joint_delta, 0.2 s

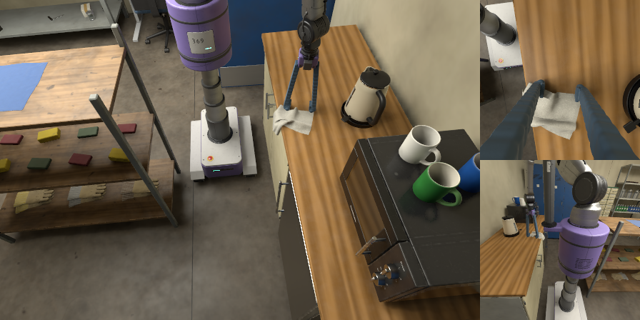R joints -45 55 114 11 12 -132, 445 443 925, -5 1 -100, 24 97 0, 89. Torso joints 440. Camera 1406 129 1933, -56 0 -83, 8 100 -5

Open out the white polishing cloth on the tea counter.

R499499523492486414499
